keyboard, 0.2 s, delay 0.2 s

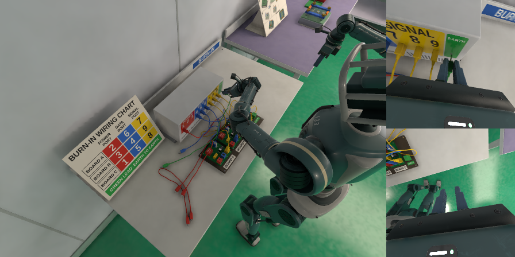R 624 716 895, -6 100 6, 63 -1 78, 22. L 195 945 916, -57 70 43, 61 2 79, 13. Base. Camera 1055, 1 82 57, 100 -1 0

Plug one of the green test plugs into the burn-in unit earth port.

L> x13
